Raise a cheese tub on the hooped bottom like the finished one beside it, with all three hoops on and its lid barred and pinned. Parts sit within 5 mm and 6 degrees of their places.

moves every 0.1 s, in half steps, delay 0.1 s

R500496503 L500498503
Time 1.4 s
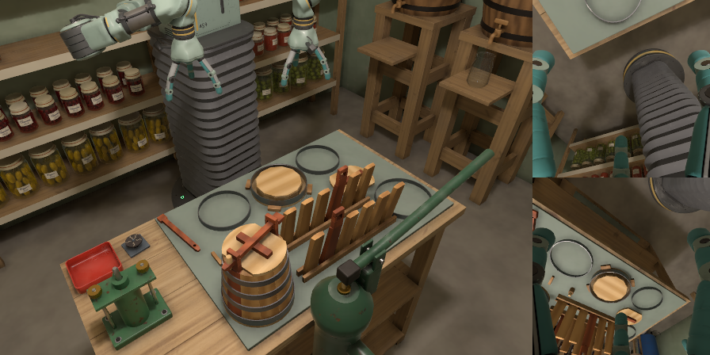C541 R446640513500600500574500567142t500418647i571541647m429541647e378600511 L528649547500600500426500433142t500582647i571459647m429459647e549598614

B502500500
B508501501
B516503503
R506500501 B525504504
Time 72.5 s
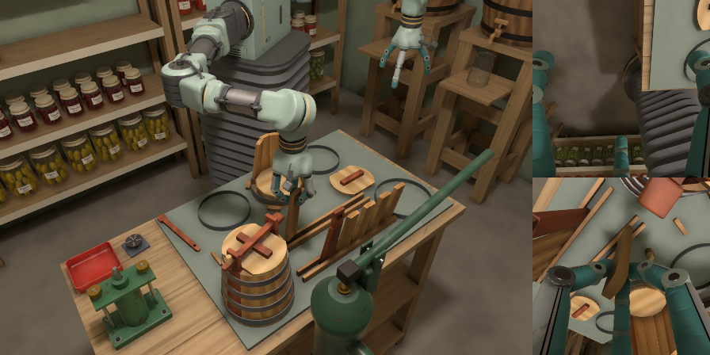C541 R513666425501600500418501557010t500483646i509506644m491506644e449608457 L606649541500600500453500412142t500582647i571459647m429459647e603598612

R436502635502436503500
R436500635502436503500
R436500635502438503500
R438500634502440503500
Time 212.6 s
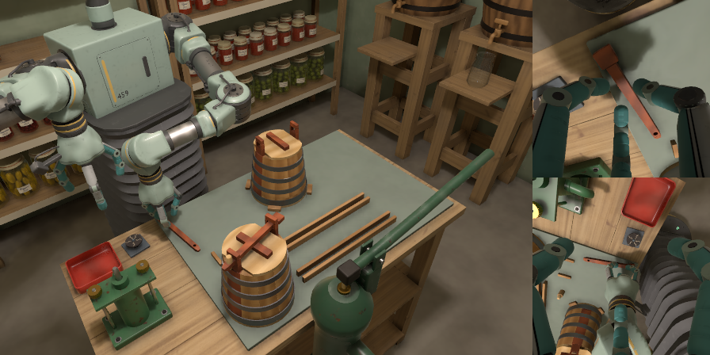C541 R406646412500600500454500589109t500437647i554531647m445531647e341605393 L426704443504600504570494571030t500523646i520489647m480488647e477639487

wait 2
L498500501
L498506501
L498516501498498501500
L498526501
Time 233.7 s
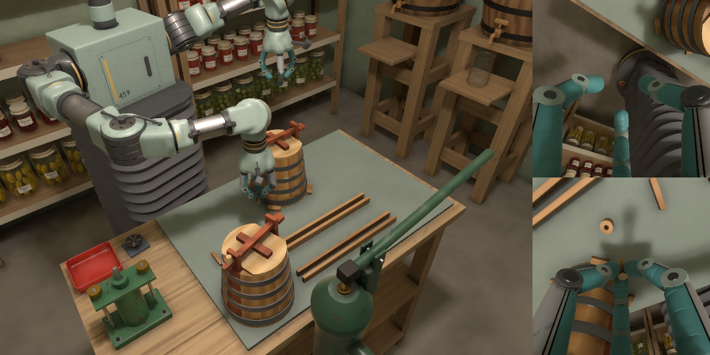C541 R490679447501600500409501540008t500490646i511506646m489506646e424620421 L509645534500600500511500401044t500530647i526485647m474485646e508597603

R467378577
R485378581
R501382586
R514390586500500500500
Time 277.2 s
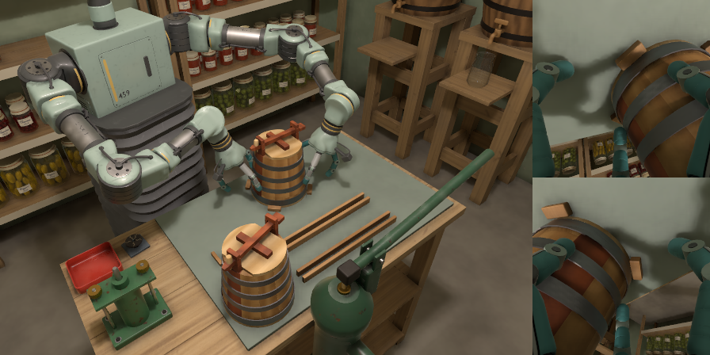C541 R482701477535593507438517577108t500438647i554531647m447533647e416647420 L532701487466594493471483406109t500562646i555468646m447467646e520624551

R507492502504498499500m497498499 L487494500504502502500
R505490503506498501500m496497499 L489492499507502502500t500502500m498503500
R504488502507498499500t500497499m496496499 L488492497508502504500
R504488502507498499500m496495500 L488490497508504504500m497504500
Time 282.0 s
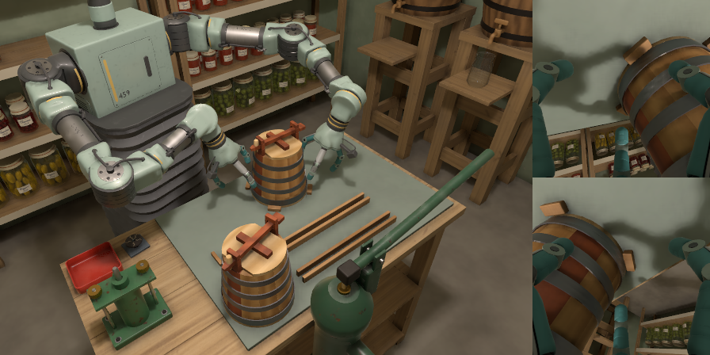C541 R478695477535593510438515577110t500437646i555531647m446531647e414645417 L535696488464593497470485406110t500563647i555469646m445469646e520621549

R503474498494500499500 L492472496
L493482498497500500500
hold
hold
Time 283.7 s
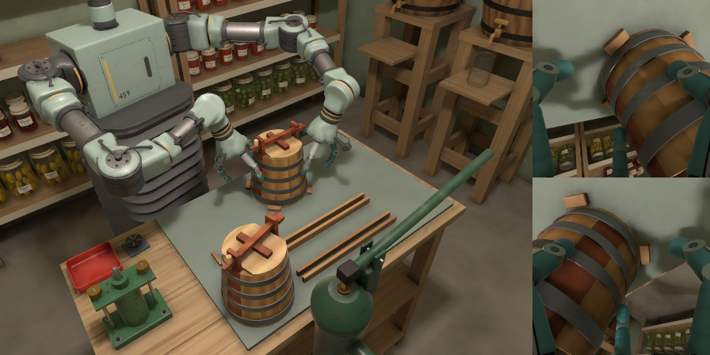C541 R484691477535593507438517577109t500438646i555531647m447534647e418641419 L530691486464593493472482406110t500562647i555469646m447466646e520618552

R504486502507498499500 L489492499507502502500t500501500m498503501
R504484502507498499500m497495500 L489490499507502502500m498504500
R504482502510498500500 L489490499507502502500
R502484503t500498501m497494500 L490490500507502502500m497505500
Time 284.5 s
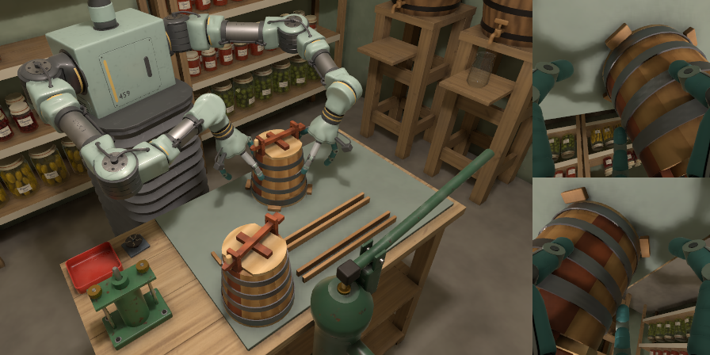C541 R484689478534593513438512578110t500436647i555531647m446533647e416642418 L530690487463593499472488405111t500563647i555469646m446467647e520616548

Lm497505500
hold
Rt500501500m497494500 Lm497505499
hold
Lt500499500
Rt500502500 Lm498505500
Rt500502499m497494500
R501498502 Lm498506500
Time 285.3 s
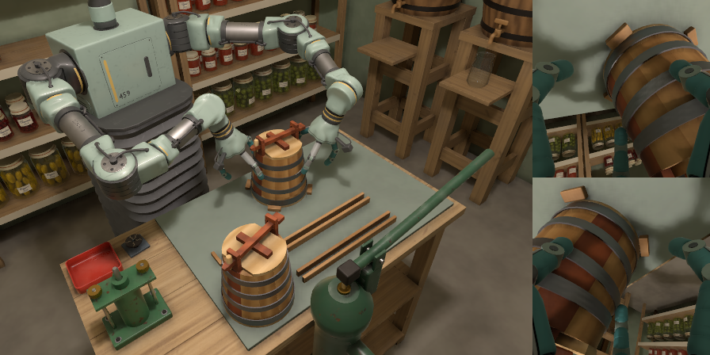C541 R483689478534593514438511577111t500436647i555531647m445532647e416642418 L530690487463593500471488405111t500564646i555469646m445468646e520616547

R501500502 L489498499
R500502500t500502500m498493500 L489500499t500498500
R500502500500500497500
L490500497502500499500m497506500
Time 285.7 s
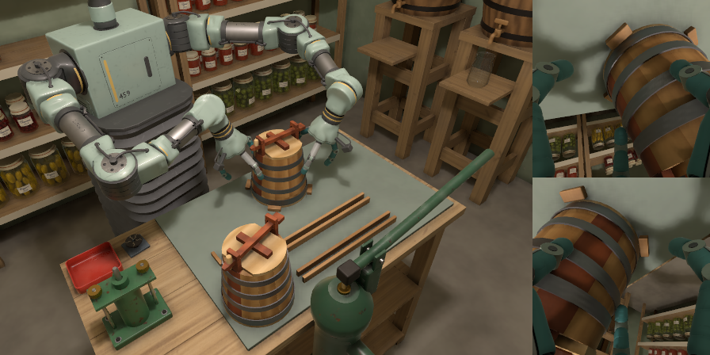C541 R483689478534593514438511577111t500437646i555531647m445532647e416643418 L530690487463593500471488405111t500564646i555469646m446468646e520616548

Lm497506501
Rt500502501 Lt500497501
hold
Rm499492500
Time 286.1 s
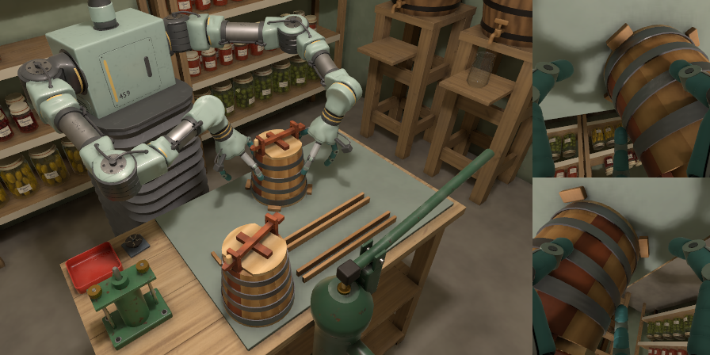C541 R483690478535593514438511577111t500436646i555531647m445532647e416643418 L530690487463593500471489405111t500564647i555469646m445468647e520616547

Rt500503501
Lm498507500
Lt500497500
R503498500
Rt500503500
R500498500 L492498499
R496498501 L496498501
R480498501 L509498508m498507499
R466498502m500492500 L523498513
R464498500 L524498514
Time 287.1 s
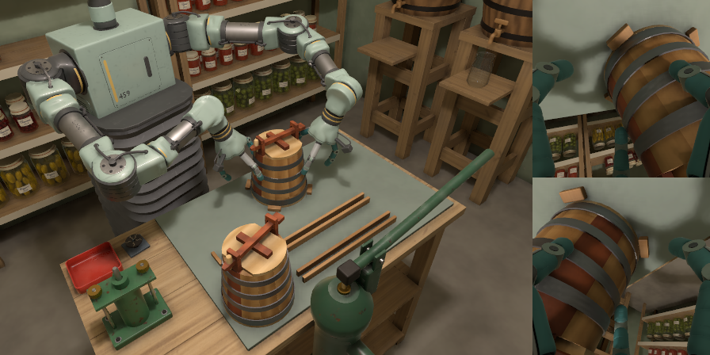C541 R483690478535592514438512577111t500437647i555531647m444531647e415643418 L530690487463593500471489405111t500563647i555469646m444469647e520616547

Rt500501500m501495500 Lt500500499m500502500
Rt500499500m501504500 Lt500502500m502496500
Rt500498500m501507500 Lm502494500
hold
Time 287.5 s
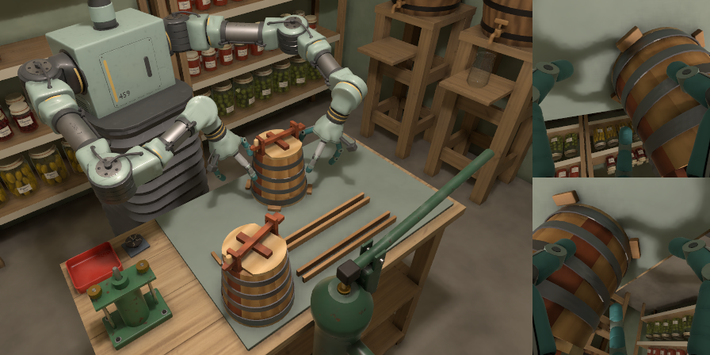C541 R479690478535592514438512577107t500439647i555531647m444524647e413644416 L534691488463593500471489405109t500561646i555469646m444474646e520617547

hold
R498494497497496500500 L495492504499496498500
R498490491496492501500m500501500 L496488508498492497500
R499482483494482502500 L494478515498484494500
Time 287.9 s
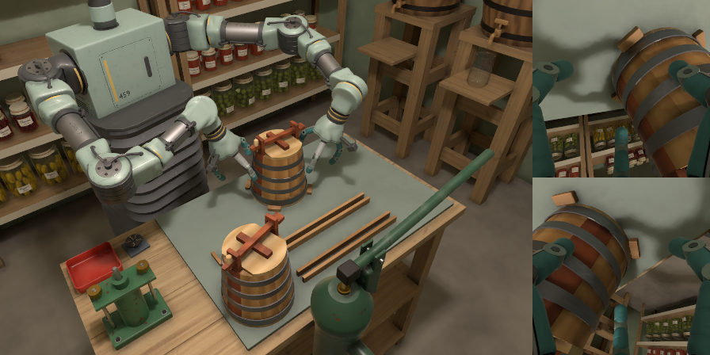C541 R479690477535593514437512577109t500437647i555531647m445531647e413643416 L534691489463593500472489405110t500563647i555469646m446469646e520616548

R503474475491476505500 L493472523497476490500
R506468469489468506500 L487464528496468488500
R512464467488464507500 L482462529496464488500
R518464468488464507500 L477460529496464488500
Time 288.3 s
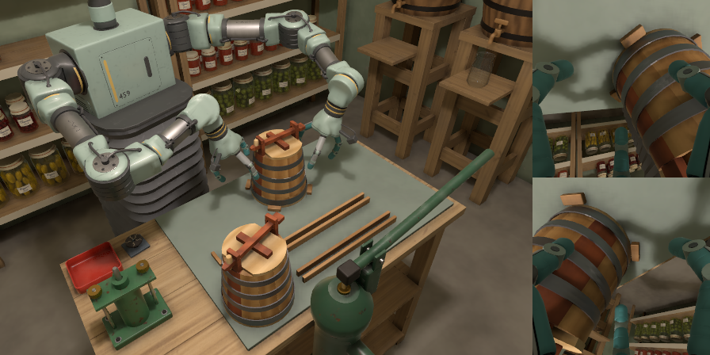C541 R479687474532594514429514570110t500437647i555531647m446531647e414639415 L534688491467594495481488403110t500563647i555469646m446469646e521615555

R523464471489464506500 L474462525494466489500
R520470477491470505500 L475468520495472491500
R515478483494478505500 L478476515495478494500
R508486491497486502500 L485484510
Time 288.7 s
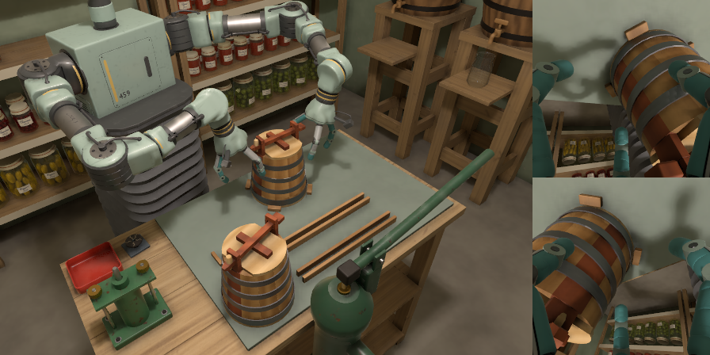C541 R483682470525596514416515553110t500437647i555531647m446531647e416630414 L530682495475596487499486401110t500563647i555469646m446469646e520612569

hold
hold
hold
hold
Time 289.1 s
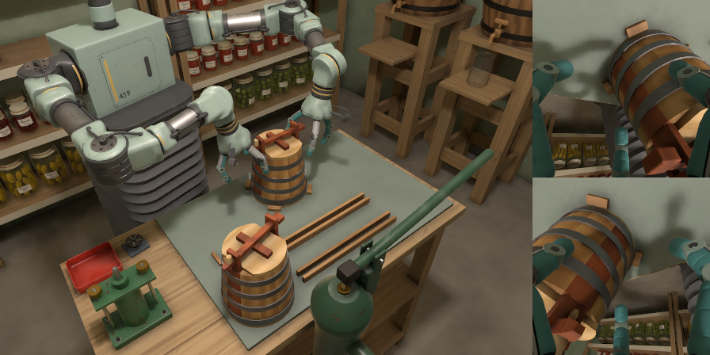C541 R484681469524596514414514549110t500437647i555531647m446531647e416629415 L529681496477596485503485401110t500563647i555469646m446469646e520611571

R500498503 L493496498
R504498505 L489498496
R508498507500502500500 L484498492503500500500
R512498508 L480500491
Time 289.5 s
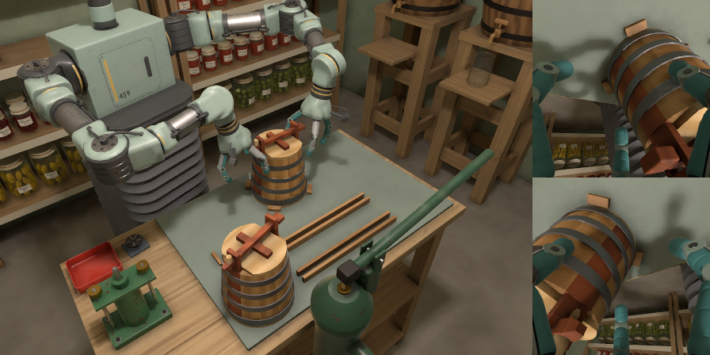C541 R484681469524596514414514549110t500437647i555531647m446531647e417629415 L529681496476596485503485401110t500563647i555469646m446469646e520611571

R512498508 L478500489
R512498508 L480498491
R509498508 L484498492
R509498508 L485496494
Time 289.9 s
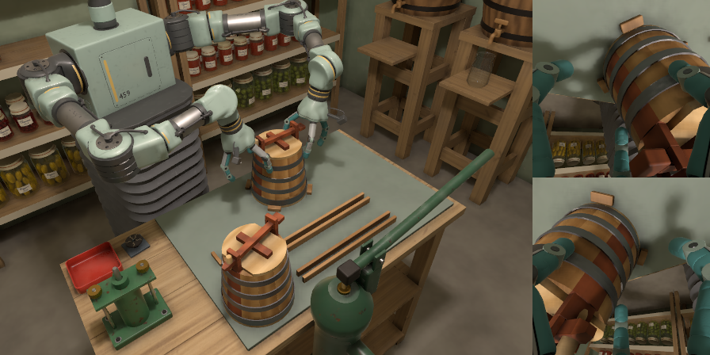C541 R487681470524596514414514550110t500437647i555531647m446532647e419629417 L526681494476596486503486401110t500563647i555469646m446469646e520611569

L488496494
R507496505500500500500 L488496494m499500501
Rm499498500 L489496496501502502500
R504496505503500500500t500499500m498497500 L489496496502502503500
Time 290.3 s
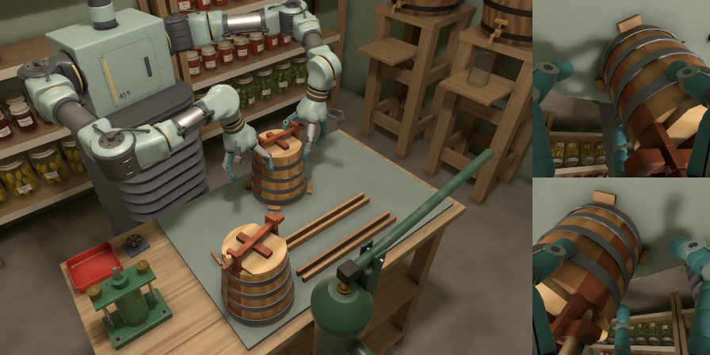C541 R488681471524596514415514550109t500438647i555531647m447534646e420628418 L526681493477596486504486401110t500562647i555469646m447466647e520611569

R501494504504498502500t500498500 Lm498503500
R501494504m497495501 L490496497505502503500
R501494504504498502500 L490494497t500501500m497504500
R501494504504498502500m497494500 L490494497505502503500
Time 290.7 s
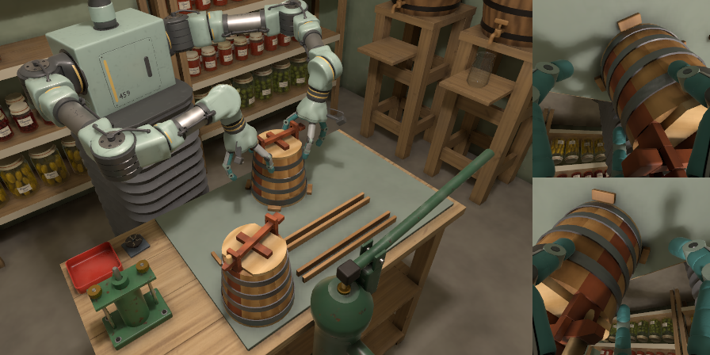C541 R488681471522596515415512551110t500438647i555531647m447534647e420629418 L526681493475596487504488401110t500563647i555469646m447466647e520611568

R501492504506498501500m496494500 L490494497505502503500m497505500
R502492503506498501500t500498499m496493499 L490494497
R502492503506498501500t500498499 L490494497505502503500m496506499
Rm496493499 L490494497
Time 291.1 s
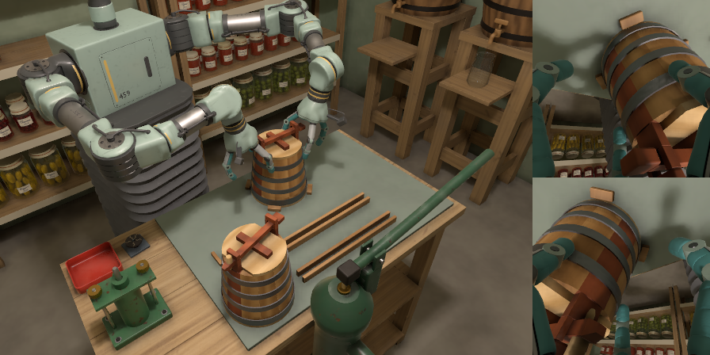C541 R488680471521596517414510551110t500437646i555531647m447533647e420629418 L526681493474596490505491401110t500563647i555469646m447467647e520611566

Rt500498500
Rm495493500 Lt500501499m496506500
R502494503502500499500m495493500
Rm495492500 Lm496507500
Rm495492500
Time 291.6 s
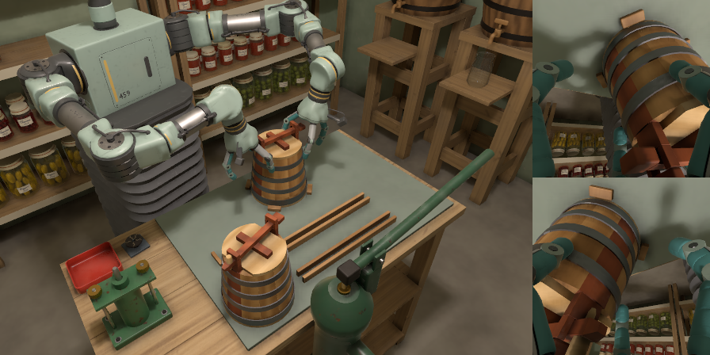C541 R488680471520596519414508551110t500436646i555531647m446533646e419629418 L526680494474596491505492400111t500563646i555469646m446467646e520610566

hold
Lt500500501m496507500
hold
Rt500500501m494491500 Lm495507500
hold
L489494496501502502500m495508500
R502494503502500499500 Lt500499500
R502494503503500500500 L489492496502502503500
R502492503t500501500
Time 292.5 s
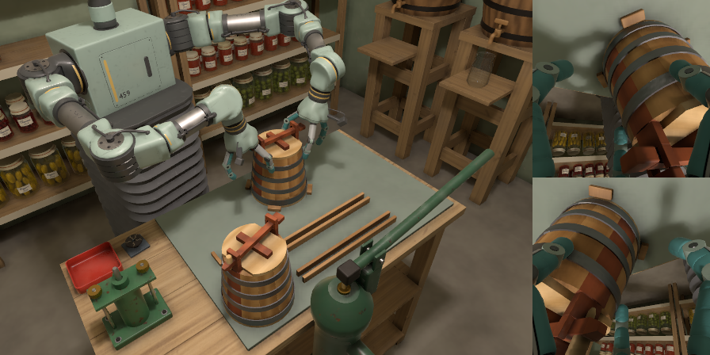C541 R488680471520596519414508551110t500436647i555531647m446532647e419629417 L526680494473596492504493400111t500564647i555469646m446468647e520610565

R501492502503500500500m494490500 L489492496502502503500m495508500
hold
Rt500501499
R502494503502500499500m494490499 L489496496501500502500
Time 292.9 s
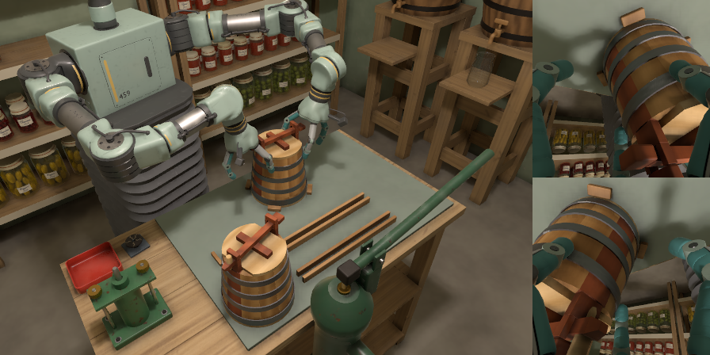C541 R487680471519596520414506551110t500436647i555531647m446532647e419629417 L526680494472596493504494400111t500564647i555469646m446468647e520610564

R502494503 L490496497m495509499
hold
Lt500498500
Lt500498501
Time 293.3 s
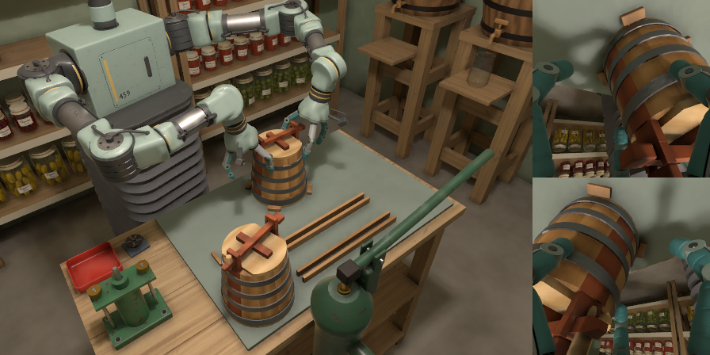C541 R487680471519596521414506551111t500436646i555531647m445532647e419629417 L526679494472596493504494400111t500564646i555469646m446468647e520610564

hold
Rt500502501m495490499 Lt500497501
Lm494509500
L489498496
R501498502m496490500 L489500496t500497500
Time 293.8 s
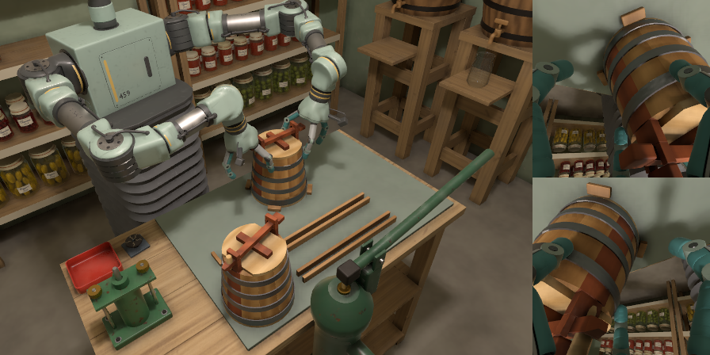C541 R487679471519596521414506551111t500436646i555531647m445532646e419629417 L526679494472596493504494400111t500564647i555469646m446468646e520610564

L489502496
R501500502 L489502496498500501500
Rt500503501 Lm495510499
L489500499
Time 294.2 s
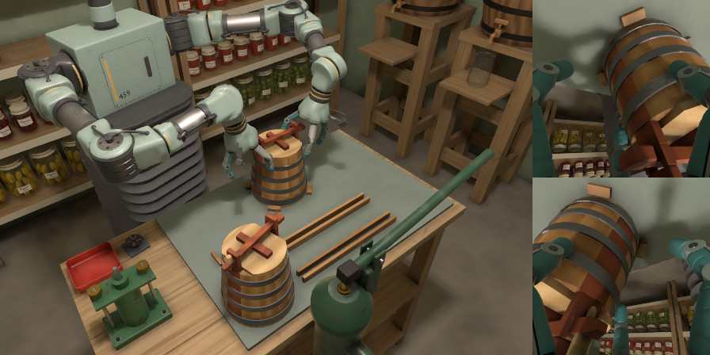C541 R487680471519596521414506550111t500436647i555531647m445531647e419629417 L526680493472596493504494400111t500563647i555469646m445468647e520610564

hold
Rt500504500
Lm495510500
Rm496491500 Lt500497500
Lm496511500
hold
R502500503m497490500 L489500496
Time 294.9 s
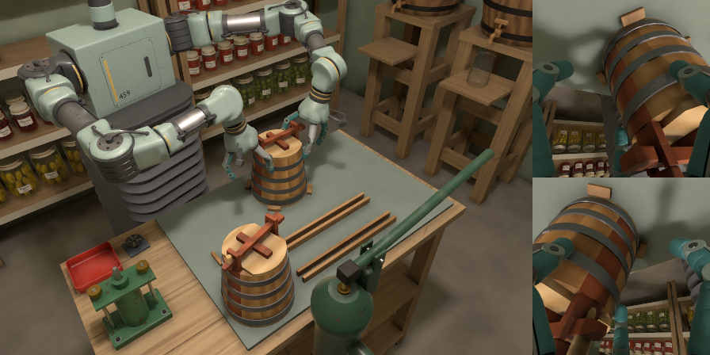C541 R487680470519596521414506550110t500437647i555531647m445532647e419629417 L526680494472596493504493400111t500563646i555469646m445468646e521610564

L489502496
R500500503t500504500 L490502497m496511500
R496500498 L494502499
R484500492 L506502508
R472500487t500504500m497491499 L518500516
R470498485 L519500518
Rt500500499m499494499 Lm499508500
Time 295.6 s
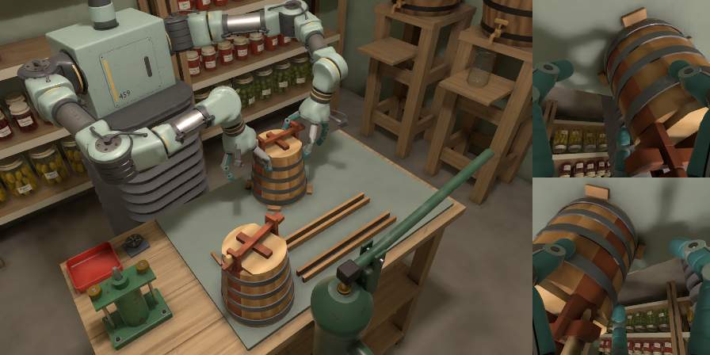C541 R486680470519596521414506550109t500439647i555531647m442527647e418630416 L527681494471595493504493400111t500562647i555469646m442472646e521611564

Rt500498500m502501500 Lt500501500m502503500
Rt500497500m503507501 Lt500502500m503500501
Rm503508501 Lm503498501
Rm502506500 Lm503495500
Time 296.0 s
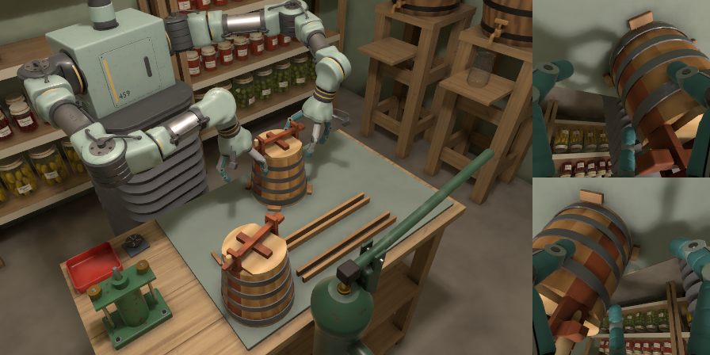C541 R484680468520596521414506551109t500438646i555531647m443525646e416630414 L529681496471596493504494400109t500561647i555469646m441478646e521611565

Rm501503500 L497498500t500501500m503492500
R495502504499504498500 L499500496498504501500m502493500
R493508508498508497500 L501506492497510502500m501495500
R488518514495518494500 L506516485495518504500
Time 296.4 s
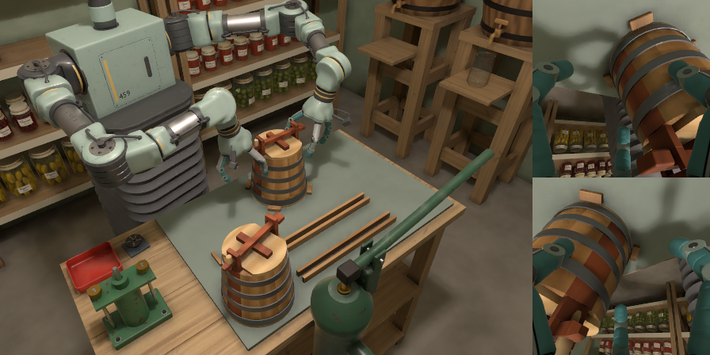C541 R483680469520596521414506551110t500437646i555531647m445531647e416630414 L529681496471596493504493400109t500563647i555469646m445471647e521611565

R485528522495526491500 L509526480492524506500
R481536528494532487500 L513534474489530506500
R479540532496536485500 L516538472488534507500
R479540532498536484500 L516538472488536507500
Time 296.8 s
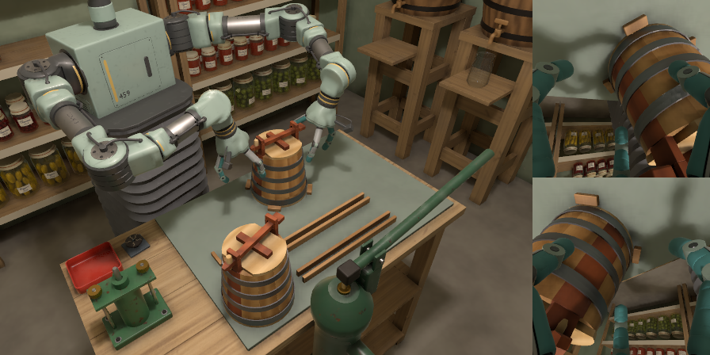C541 R482684471525595516421511560110t500437646i555531647m445531647e415633415 L530684493468594493493490401110t500563647i555469646m446469647e521613561

R479538532499534483500 L514538473488534507500
R483530526499528486500 L511532478489528506500
R486522518500520487500 L506522482491520505500
R492512512499512493500 L504512489494512502500
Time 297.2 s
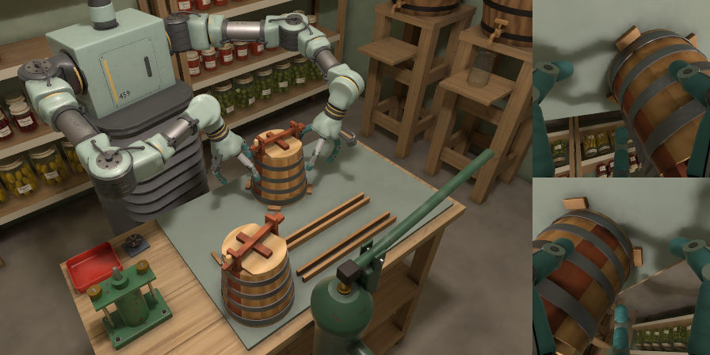C541 R480690475535593509434518573110t500437646i555531647m445531647e415640416 L533690489463593493476483404110t500563647i555469646m446469647e520618553

hold
hold
R496498501
hold
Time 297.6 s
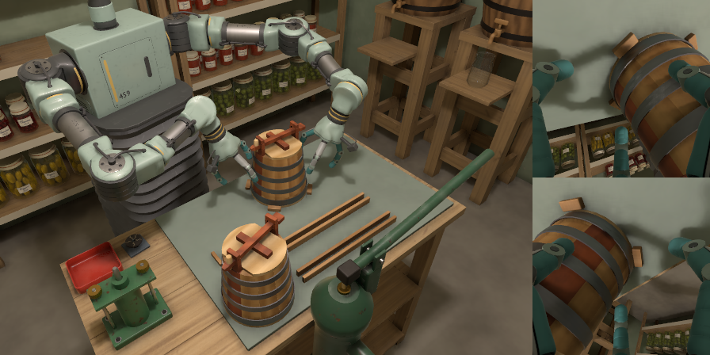C541 R479692477539592507438520576110t500437646i555531647m445531647e415642417 L534692488461592493472480406110t500563647i555469646m446469647e520619550

hold
R500498500 L492498499
R504498502 L487498500
R510498503 L480496498500502500500
R514498504501502502500 L478496497
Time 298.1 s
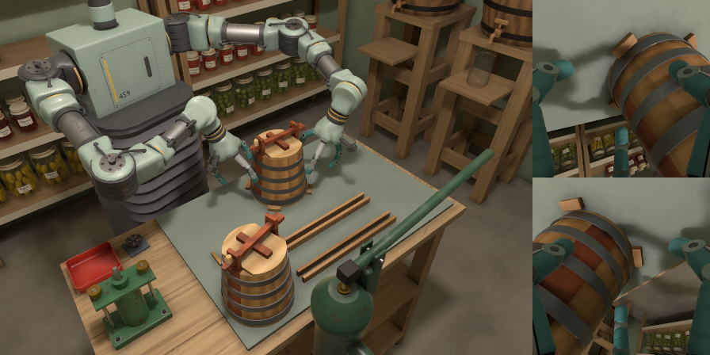C541 R480692477538592507438520576110t500437646i555531647m445531647e415642417 L533692487461592493472480406110t500563647i555469646m446469647e520619550

R517498505 L476496496
R517498505 L478496497
R514496504 L480496498
R511496501 L483496498
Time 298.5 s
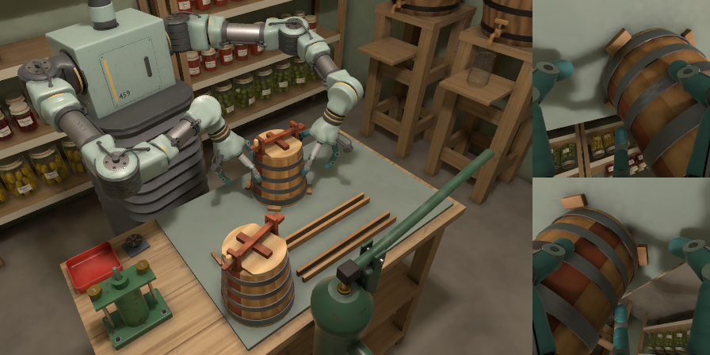C541 R483692478538592507439519577110t500437646i555531647m446532647e417642419 L530692487461592493471480406110t500563647i555469646m446469647e520619551

R508494501 L483496498
L483494498
R504492502m499497500 L486492498
R504490502500498497500t500499500m498496500 L487490500
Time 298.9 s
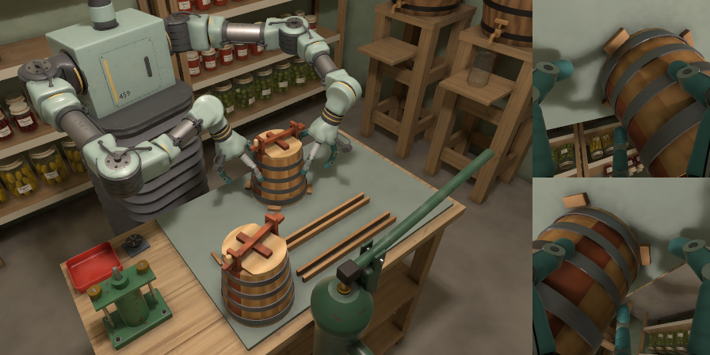C541 R483692478537593507439519577110t500438646i555531647m447534646e417642419 L530692487462592493472481406110t500562647i555469646m447467647e520619552

R504486502 L487490500t500501500m498503499
R504484502m497495501 L487488500501502502500m497503499
R501484502503498498500t500498501 L489488499503502500500
R501486502504500499500m497494501 L490490500504502502500t500501500m497504500
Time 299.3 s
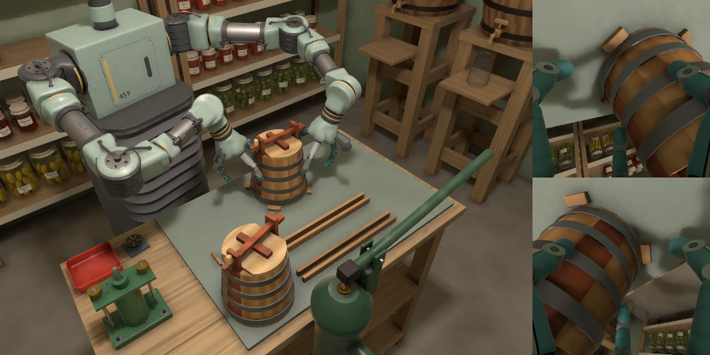C541 R483691478538592508439518577110t500438647i555531647m447535647e417641419 L530691487462592493472481406110t500563647i555469646m447466646e520618552

R503488500507500499500m497493500 L492492499507504502500
R502488499507500499500t500499500 L492494499507504502500m497505500
R502488499507498499500m496492499 L492494499508504501500
R502488499507498499500m496492499 L492494499507502502500m497505500
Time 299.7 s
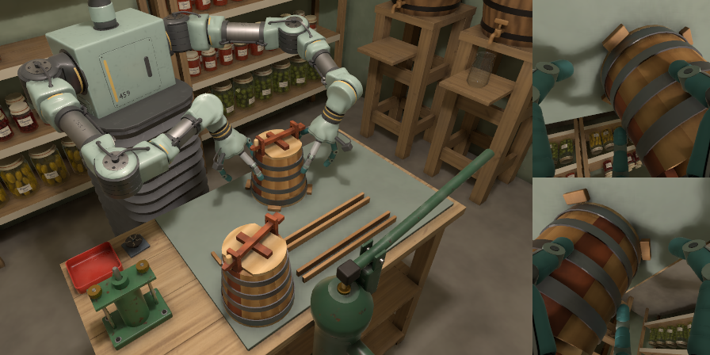C541 R483690478537592510439516578110t500436647i555531647m447534647e417642418 L530690487461592496472483406111t500563647i555469646m446467646e520618550

R500490500 L490494497507502502500
R500492500504500499500m496492500 Lm498505501
Rm496492500
Rt500501500
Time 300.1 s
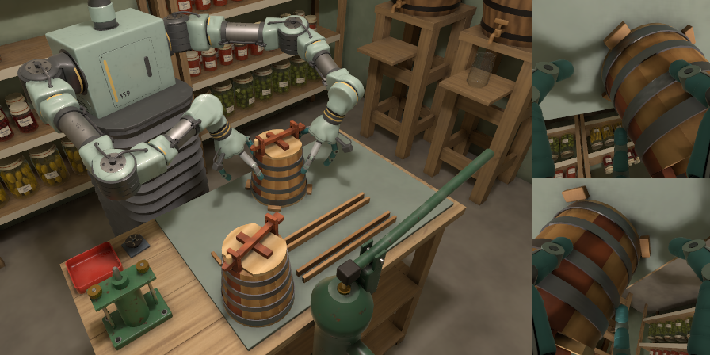C541 R483689478537592513438513578111t500436647i555531647m446533646e416642417 L530690487460592499472486405111t500564647i555469646m445468646e520617548

hold
Rt500502499m497492500 Lm498505500
hold
Lm498506500
Rt500502500m497491500 Lt500499500
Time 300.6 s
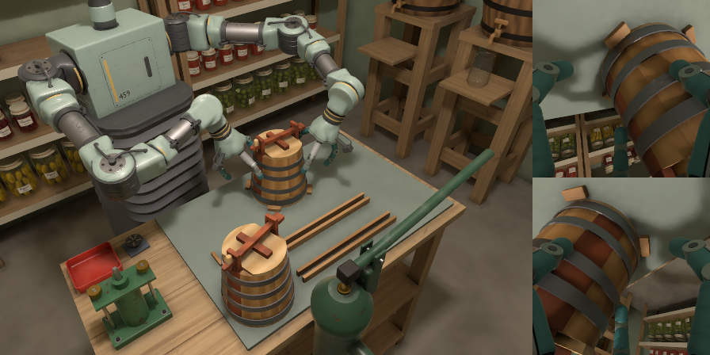C541 R483689478537592514438513578111t500436646i555531647m445532646e415642417 L530690487460592499471487405111t500564646i555469646m446468647e520617547

Lm497506500
Rm498491500 L490498500
R502498499t500503501 Lt500498500
R502500499 L492500499
R502502499 L490502497
R502502499m498490500 L490502497
R503502500 L490502497t500498500
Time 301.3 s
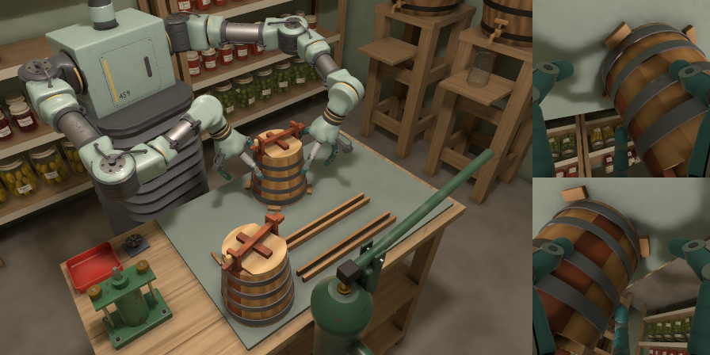C541 R483690478537592514438513577111t500436646i555531647m445532646e415643417 L530690487460592499471487405111t500564646i555469646m445468647e520617547

R503502500t500503501 L490502497500500500500
Rm499490500 Lt500497500
Rt500504501
hold
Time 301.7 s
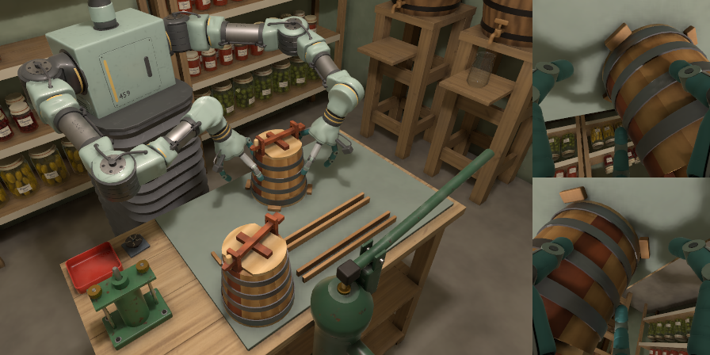C541 R483691478537592514438513578111t500436647i555531647m445532646e415643417 L530691487461592499471487405111t500563646i555469646m445468647e520618547

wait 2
R503494500 Lm498507499
R502492499502502499500t500505500 L490496500501500502500t500498501
R502492499503502500500m499489501
R502494499 L492498499
R502498499 L492502499501500502500m498507500
R500502500 L492504499
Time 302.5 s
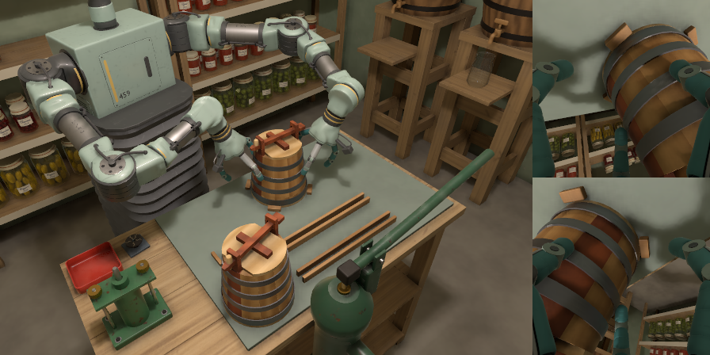C541 R483690478536592514438512578111t500437647i555531647m445532647e415643417 L530691487460592500471487405111t500564647i555469646m445468646e520618547

R499502498500500500500m500489500 L493506501t500497500m498507501
Lt500496500
R499502498 L496504501501500502500m499507501
R483500498t500505500 L509502505
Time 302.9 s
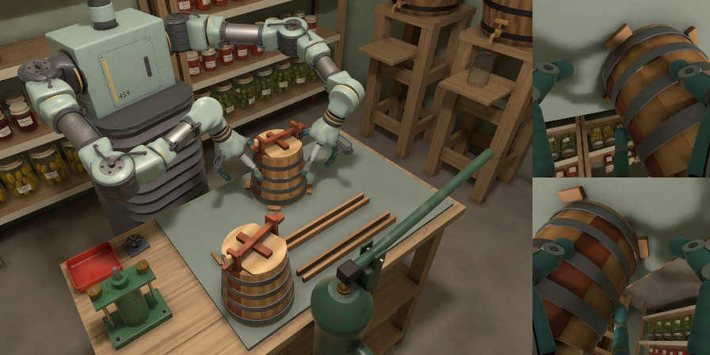C541 R483690478536592515438512577111t500437647i555531647m444531647e415644417 L530692487460592500471487405111t500564647i555469646m445468646e519618546

R468500498 L522502511
R468500498m502491500 L524500511
R475498497t500501500m502493499 Lt500500501
Rt500497500m502503500 Lt500502500m502496500
